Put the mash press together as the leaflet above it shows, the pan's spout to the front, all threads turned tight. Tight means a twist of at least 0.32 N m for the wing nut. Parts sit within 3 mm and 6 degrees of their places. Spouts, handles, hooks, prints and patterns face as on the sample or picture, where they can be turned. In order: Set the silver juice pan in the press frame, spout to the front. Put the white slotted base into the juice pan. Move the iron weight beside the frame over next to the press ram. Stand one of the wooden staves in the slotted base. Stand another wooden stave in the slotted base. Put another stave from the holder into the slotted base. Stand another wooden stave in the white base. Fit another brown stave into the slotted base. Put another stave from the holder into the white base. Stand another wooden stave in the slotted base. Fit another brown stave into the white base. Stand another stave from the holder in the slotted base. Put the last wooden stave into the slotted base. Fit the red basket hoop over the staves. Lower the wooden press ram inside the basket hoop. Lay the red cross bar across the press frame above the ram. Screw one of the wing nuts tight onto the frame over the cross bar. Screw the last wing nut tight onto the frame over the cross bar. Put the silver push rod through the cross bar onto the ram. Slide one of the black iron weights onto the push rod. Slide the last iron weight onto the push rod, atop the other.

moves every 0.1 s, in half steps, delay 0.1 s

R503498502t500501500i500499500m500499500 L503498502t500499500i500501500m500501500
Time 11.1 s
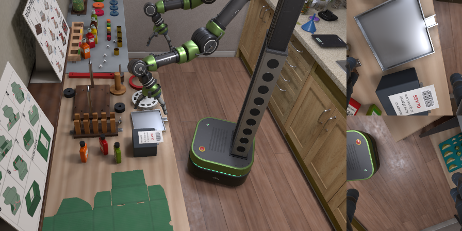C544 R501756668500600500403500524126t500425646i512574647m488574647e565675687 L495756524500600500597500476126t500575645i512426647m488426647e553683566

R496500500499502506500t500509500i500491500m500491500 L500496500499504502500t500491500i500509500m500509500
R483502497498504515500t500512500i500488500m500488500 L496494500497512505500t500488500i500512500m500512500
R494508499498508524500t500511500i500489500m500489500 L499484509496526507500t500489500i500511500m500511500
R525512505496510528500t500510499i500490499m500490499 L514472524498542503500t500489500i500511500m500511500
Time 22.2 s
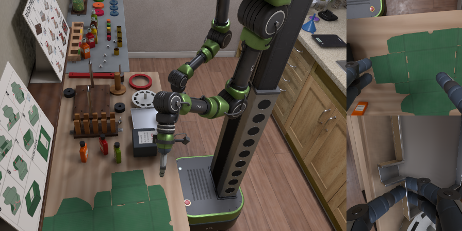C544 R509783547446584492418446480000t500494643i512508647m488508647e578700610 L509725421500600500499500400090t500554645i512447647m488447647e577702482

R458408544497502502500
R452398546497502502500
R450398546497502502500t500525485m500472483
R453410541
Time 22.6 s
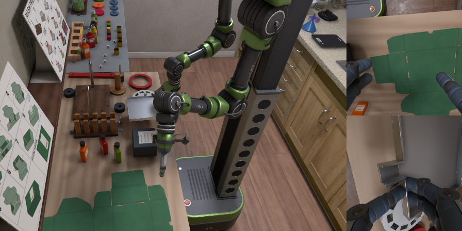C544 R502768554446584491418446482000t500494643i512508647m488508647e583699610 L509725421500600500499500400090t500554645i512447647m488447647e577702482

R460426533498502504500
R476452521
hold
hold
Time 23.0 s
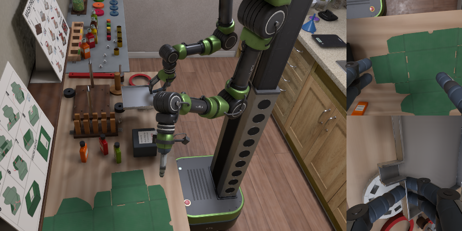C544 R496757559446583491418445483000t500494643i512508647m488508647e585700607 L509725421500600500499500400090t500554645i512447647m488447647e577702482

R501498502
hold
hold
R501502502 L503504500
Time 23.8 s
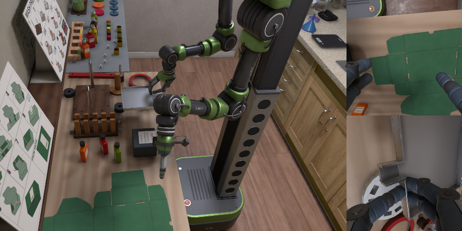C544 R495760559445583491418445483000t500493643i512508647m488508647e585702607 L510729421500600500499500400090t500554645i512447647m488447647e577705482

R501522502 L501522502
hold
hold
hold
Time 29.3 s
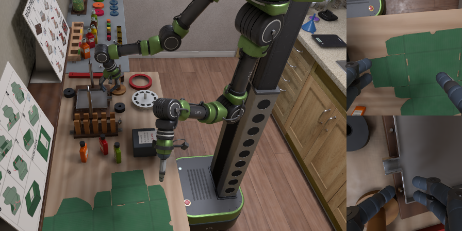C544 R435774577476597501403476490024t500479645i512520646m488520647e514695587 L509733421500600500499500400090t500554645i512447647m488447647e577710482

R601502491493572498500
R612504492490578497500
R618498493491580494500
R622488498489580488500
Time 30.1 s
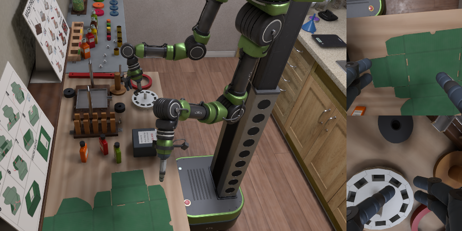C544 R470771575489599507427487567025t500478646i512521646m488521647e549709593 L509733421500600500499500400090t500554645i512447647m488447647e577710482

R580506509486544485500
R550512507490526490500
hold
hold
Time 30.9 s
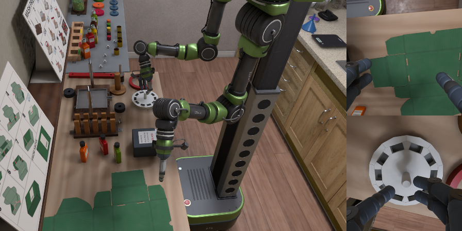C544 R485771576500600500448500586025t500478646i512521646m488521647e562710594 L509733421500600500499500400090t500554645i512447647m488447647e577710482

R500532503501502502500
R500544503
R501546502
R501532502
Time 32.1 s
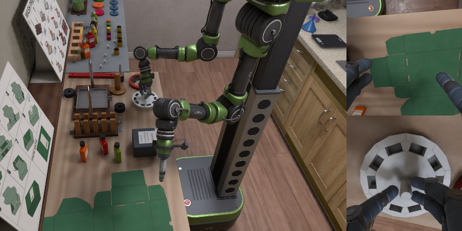C544 R485779576500600500449499586015t500484646i512516646m488515647e562710594 L509733421500600500499500400090t500554645i512447647m488447647e577710482

Rt500505500i500495500m500494500
Rt500500499i500495500m500499499
Rt500503499i500499500m500497499
Rt500507497i500497498m500494497
Rt500510496i500496497m500492497
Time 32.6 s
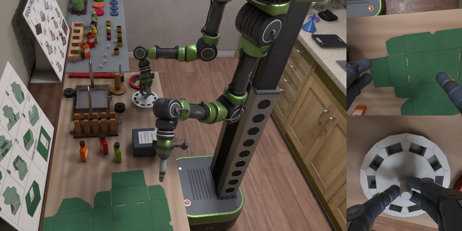C544 R485779577500600500449499586008t500486646i512512647m488511647e562710594 L509733421500600500499500400090t500554645i512447647m488447647e577710482

hold
R501496502t500508497i500495498
R501488502
R501478502
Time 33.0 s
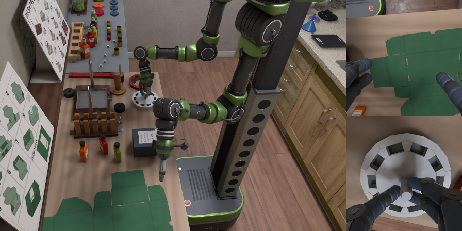C544 R485779577500600500449499586006t500488645i512512646m488511647e562710594 L509733421500600500499500400090t500554645i512447647m488447647e577710482

hold
hold
R502492499t500508497i500493498m500492497
Rt500509496m500491496
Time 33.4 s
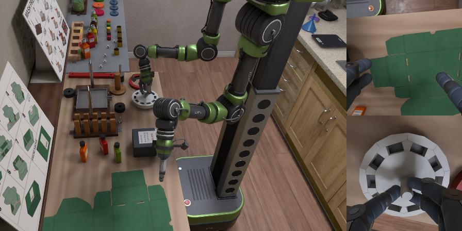C544 R485777577500600500449499586006t500488645i512512646m488511647e562710594 L509733421500600500499500400090t500554645i512447647m488447647e577710482

Rt500510496i500492497m500490496
hold
hold
R493474500500504500500
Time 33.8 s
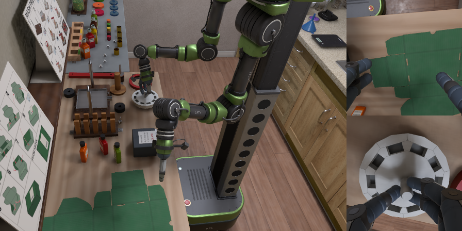C544 R485777576500600500449499586006t500488645i512512646m488511647e562710594 L509733421500600500499500400090t500554645i512447647m488447647e577710482

R483450498500512500500
R469422496500520500500
R462406493500528500500
R458396494500532500500
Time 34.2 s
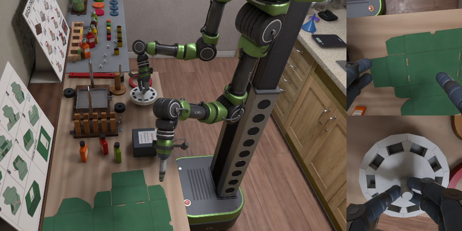C544 R482769576500600501455499589006t500488645i512512646m488511647e561710594 L509733421500600500499500400090t500554645i512447647m488447647e577710482

R455396494501532502500
R459408496501530502500
R466426495501524502500
R478454497
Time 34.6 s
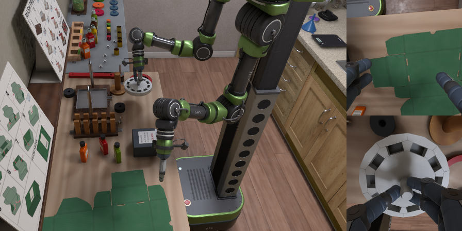C544 R474753575499600501472499596006t500488645i512512646m488511647e556710594 L509733421500600500499500400090t500554645i512447647m488447647e577710482

R492476499500508500500
hold
hold
hold
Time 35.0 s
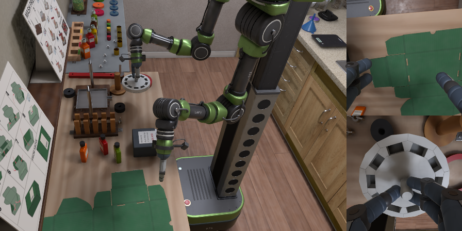C544 R472749575499600501477499597006t500488645i512512646m488511647e553709594 L509733421500600500499500400090t500554645i512447647m488447647e577710482

L503500500
R500508500e497510500 L503510500e499510498
R500524500e497526500 L503526500e499526498
R500544500e497542500 L503544500e500542500
R503556500e500552500 L501556502e501552502
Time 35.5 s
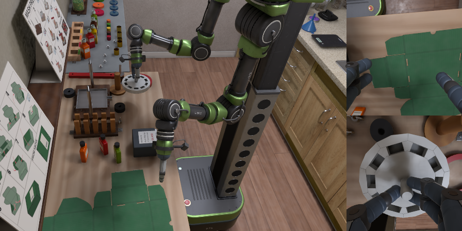C544 R472750575499600501477499597006t500488645i512512646m488511647e553711594 L509734421500600500499500400090t500554645i512447647m488447647e577711482

R503560500e500554500 L501562502e501554502
R503558500e500554500 L501558502e500554500
R503544500e497554500 L503546500e496554498
Re497540500 Le495540496
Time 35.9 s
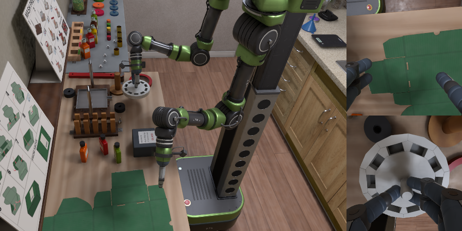C544 R472760575499600501477499597006t500488645i512512646m488511647e554719594 L509744422500600500499500400090t500554645i512447647m488447647e577720483

R501508502 L503510500
hold
hold
hold
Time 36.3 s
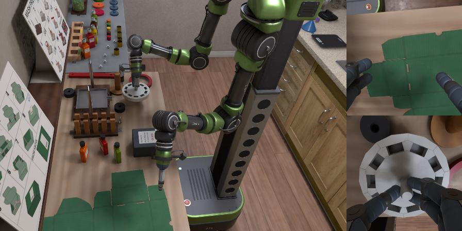C544 R472764575499600501477499597006t500488645i512512646m488511647e553724594 L509747421500600500499500400090t500554645i512447647m488447647e577725482

R503498500
hold
R486494495500504500500
R459490489500512500500
R423486481501524502500
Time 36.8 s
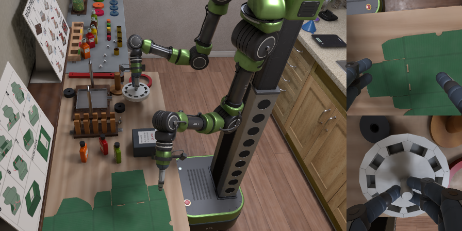C544 R472764574500600501477499597006t500488645i512512646m488511647e553724594 L509747422500600500499500400090t500554645i512447647m488447647e577725482

R393488476501532502500
R375490472501538502500
R365494472501538502500
R363496476503538500500
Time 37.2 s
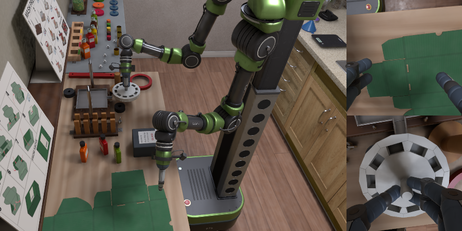C544 R457762571500600502493498600006t500488645i512512646m488511647e540722593 L509748421500600500499500400090t500554645i512447647m488447647e577725482

R363496481503538500500
R362500484504538502500
R362504487502538503500
R374514490502534503500i500491496
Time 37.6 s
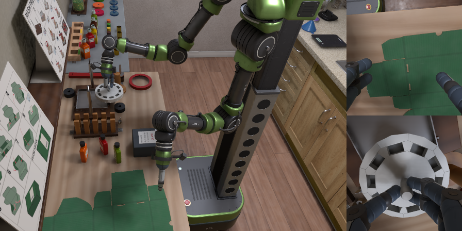C544 R434762567501600504514496599006t500488645i512512646m488510647e521714591 L509748421500600500499500400090t500554645i512447647m488447647e577725482

R397526490501526502500
R431530495501518502500
R463520498
hold
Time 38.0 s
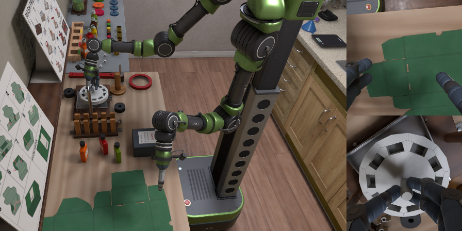C544 R415766565502600505530495595006t500488645i512512646m488510647e506704588 L509748421500600500499500400090t500554645i512447647m488447647e577725482

hold
hold
hold
R503502500498500501500
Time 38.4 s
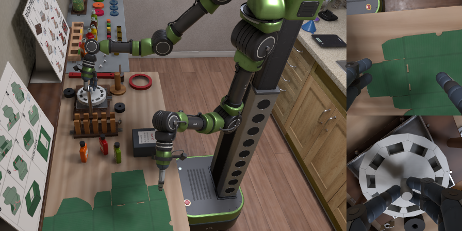C544 R413768565501600505532495595006t500488645i512512646m488510647e504703588 L510747422500600500499500400090t500554645i512447647m488447647e577725482

R500508500
R501512502497500500500
R501512502
R503510500
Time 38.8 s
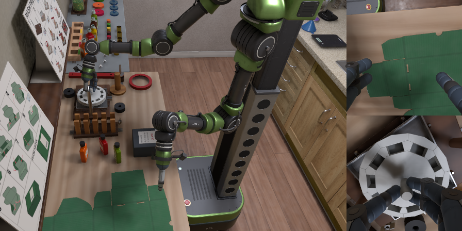C544 R413769565501600504532496595006t500488645i512512646m488510647e504702588 L509748421500600500499500400090t500554645i512447647m488447647e577725482

R503510500
R500512500
R501516502
R501512502
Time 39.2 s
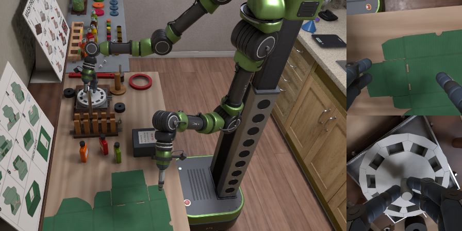C544 R413772565501600503532496595006t500488645i512512646m488510647e503702588 L509748421500600500499500400090t500554645i512447647m488447647e577725482

hold
hold
hold
Rt500507497i500494497m500493497 L514478492
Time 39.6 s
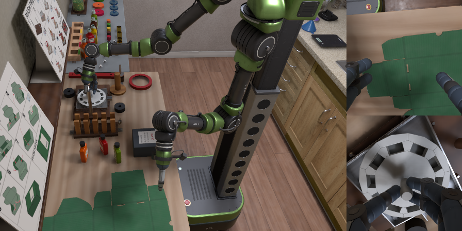C544 R413773565501600503532496595005t500488645i512512646m488510647e503701589 L509748421500600500499500400090t500554645i512447647m488447647e577725482

Rt500502499i500498499m500498499 L524454482
Rt500499500i500501500m500501500 L539426468
Rt500498500i500502500m500502500 L548410461500502500500
R503496500t500497500i500503500m500503500 L555402453
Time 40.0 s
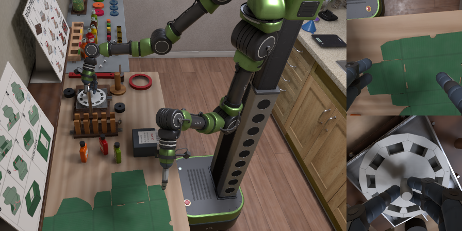C544 R413773565501600503532496595008t500487645i512513646m488512647e503701589 L513740418500600500499500400090t500554645i512447647m488447647e576725481

R503490500t500496500i500504500m500504500 L556398452
R503470500500504500500t500493500i500509500m500510500 L555400450
R503450500t500496500i500505500m500506500 L554402452
R502436503500496500500t500490500i500511501m500511500 L547414456
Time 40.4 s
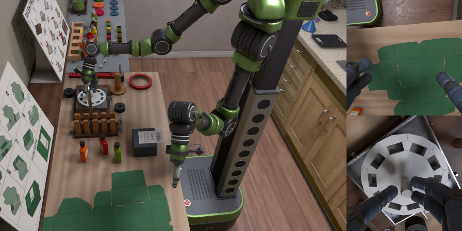C544 R413771565501600503533496594020t500481645i512519646m488518647e503702589 L522724410500600500498500400090t500554645i512447647m488447647e571724475

R501432504503482498500t500483500i500517501m500516500 L539430462
R500440510508460494500t500476500i500524500m500523499 L525454476
R498450514516442491500t500482500i500517500m500518500
R499460518521426491500 L506492498
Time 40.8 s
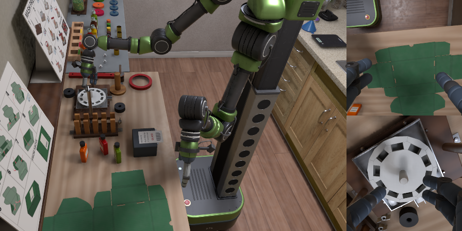C544 R413761566502600506521494598058t500462646i512538647m488537647e502701589 L528713404500600500498500400090t500554645i512447647m488447647e565722466

R500464520525418493500
R503468520528414497500
R502470519529414498500
R502474519530416500500
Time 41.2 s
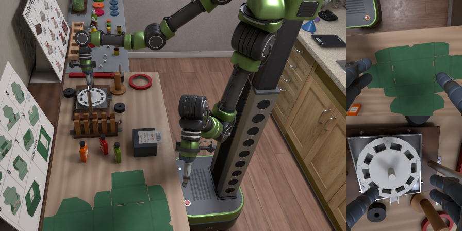C544 R412755570499598521475479595070t500456646i512543647m488543647e495694586 L528713404500600500498500400090t500554645i512447647m488447647e565721465

R499478518531416501500
R493480518532416503500
R486482518534416505500
R476482518535418503500
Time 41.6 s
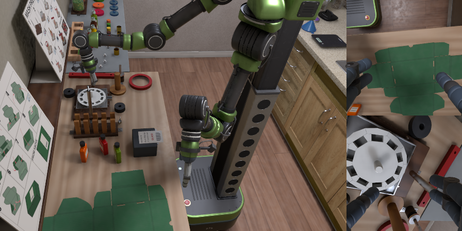C544 R411752573484593534436464567071t500455646i512543647m488543647e494692582 L528713404500600500498500400090t500554645i512447647m488447647e565721465

R472482516540420502500
R469476516542420506500
R472470516542420508500
R480460520541420511500
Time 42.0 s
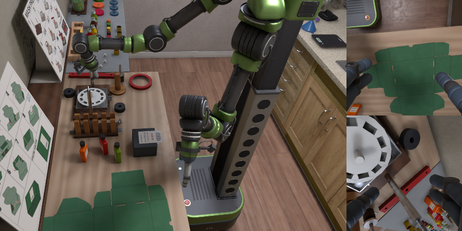C544 R405748576464583542415452523071t500455646i512543647m488543647e495692578 L528713404500600500498500400090t500554645i512447647m488447647e565721465

R493448523541420511500
R506430528540418510500
R519410531538418507500
R522390539540422500500
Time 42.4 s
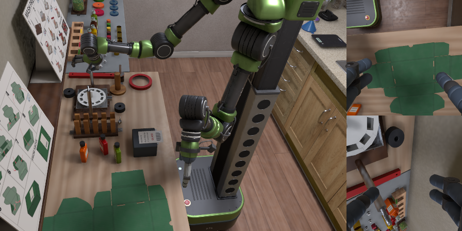C544 R403739579440571536420447472071t500455646i512543647m488543647e504700577 L528713404500600500498500400090t500554645i512447647m488447647e565721465

R518374549541428494500
R507364555543440487500
R495360556544450482500
R490358553544462479500
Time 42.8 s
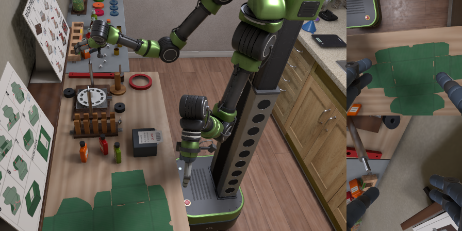C544 R405719586430567525438461432071t500455646i512543647m488543647e511707580 L528713404500600500498500400090t500554645i512447647m488447647e565721465

R492358546543470480500
R498356540540478480500
R504356535538484481500
R509354531535490481500
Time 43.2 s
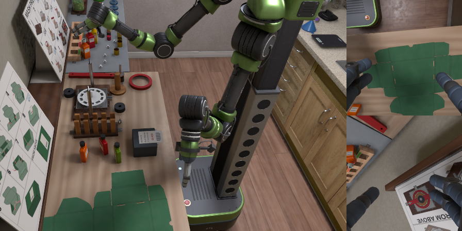C544 R404696594433569530448486416071t500455646i512543647m488543647e504702580 L528713404500600500498500400090t500554645i512447647m488447647e565721465

R511356527534492482500
R508372524531496484500
R507396520527496487500
R505434514
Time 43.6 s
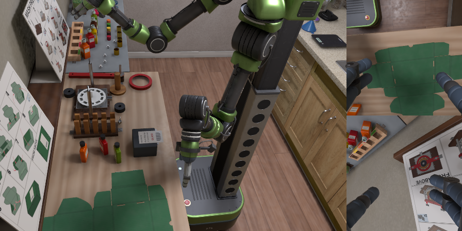C544 R405673598439569540452507413071t500455646i512543647m488543647e496692577 L528713404500600500498500400090t500554645i512447647m488447647e565721465

hold
R504486505
hold
R502498503
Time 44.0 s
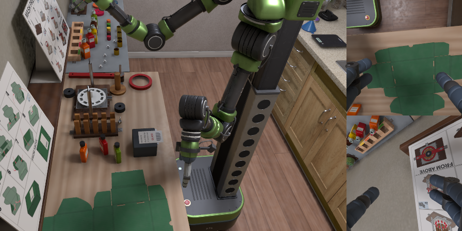C544 R405667599441568543453514413071t500455646i512543647m488543647e493689576 L528713404500600500498500400090t500554645i512447647m488447647e565721465

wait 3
R502500503
hold
hold
R502500503 L501500502
R502508503e497506500 L501506502e498508501
R502518503e497518500 L501518502e497520500
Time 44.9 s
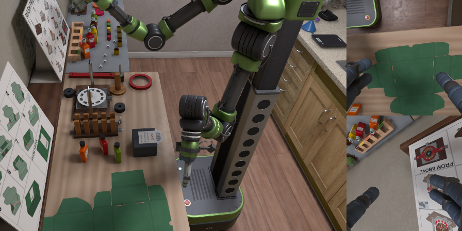C544 R405667599440568543453514413071t500455646i512543647m488543647e493689576 L528713404500600500498500400090t500554645i512447647m488447647e565721465

R502530503e497530500 L502530503e497534500
R502542503e497542500 L502542503e497544500
R501552502e500550500 L501552502e501552502
R501564502e503558500 L501564502e506556508
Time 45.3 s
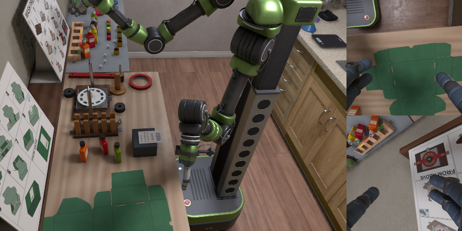C544 R405673600440568543453514413071t500455646i512543647m488543647e493693576 L528718404500600500498500400090t500554645i512447647m488447647e565726466

R503562500e503556500 L501562502e505556506
R504558502e500554500 L504556502e502554503
R504552502e499552498 L504552502e500554500
R502552503e497552500 L504552502e500554500
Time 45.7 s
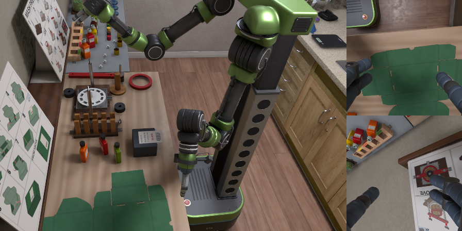C544 R405683599440568543453514413071t500455646i512543647m488543647e493703576 L528728404500600500498500400090t500554645i512447647m488447647e566735466

R502554503e497552500 L501554502e498554501
R502552503e497552500 L501552502e498554501
R502550503e497550500 L501550502e497554500
R504552502e499552498 L502552503e498554501
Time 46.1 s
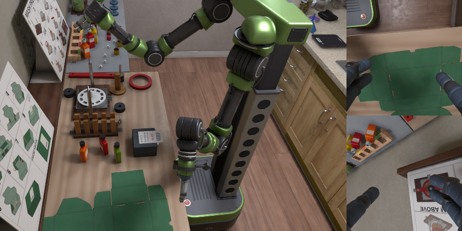C544 R405692600440568543453514413071t500455646i512543647m488543647e493712576 L528737404500600500498500400090t500554645i512447647m488447647e566744467

R503552500e497550500 L501550502e497554500
R503554500e499552498 L501552502e500554500
R501552502e497550500 L501550502e499552498
R502550503e497550500 L501550502e499552498
